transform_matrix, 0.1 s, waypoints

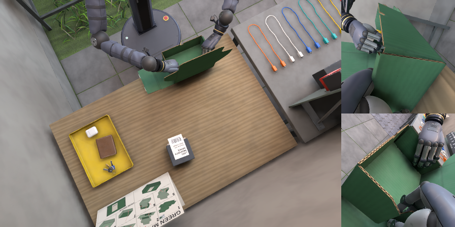R 563 -97 27, 21 3 -98, 3 100 4, 0, tips 19 42 123, 23 55 126, 3 50 124, -13 48 121, -27 49 109. L 586 132 27, 60 -13 -79, 6 99 -12, 6, tips 19 -37 124, 21 -57 124, 4 -59 124, -12 -60 121, -27 -62 109. Base. Camera 928 -302 1174, -14 7 -99, 48 88 0
right matrix: -0.977 0.035 0.211 0.563 0.043 0.998 0.035 -0.097 -0.209 0.043 -0.977 0.027; gripper: 0.000; thumb: 0.019 0.042 0.123; index: 0.023 0.055 0.126; middle: 0.003 0.050 0.124; ring: -0.013 0.048 0.121; little: -0.027 0.049 0.109
left matrix: -0.795 0.056 0.604 0.586 -0.027 0.991 -0.128 0.132 -0.606 -0.118 -0.787 0.027; gripper: 0.006; thumb: 0.019 -0.037 0.124; index: 0.021 -0.057 0.124; middle: 0.004 -0.059 0.124; ring: -0.012 -0.060 0.121; little: -0.027 -0.062 0.109
base: 0.000 0.000 0.000

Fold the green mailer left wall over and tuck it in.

right matrix: -0.977 0.030 0.210 0.566 0.037 0.999 0.030 -0.097 -0.209 0.037 -0.977 0.025; thumb: 0.017 0.067 0.111; index: 0.020 0.038 0.119; middle: 0.005 0.043 0.120; ring: -0.012 0.047 0.121; little: -0.026 0.049 0.109
left matrix: -0.757 0.077 0.648 0.585 -0.022 0.989 -0.144 0.135 -0.652 -0.123 -0.748 0.005; gripper: 0.000; thumb: 0.019 -0.065 0.111; index: 0.020 -0.044 0.119; middle: 0.004 -0.054 0.122; ring: -0.012 -0.057 0.120; little: -0.027 -0.062 0.110
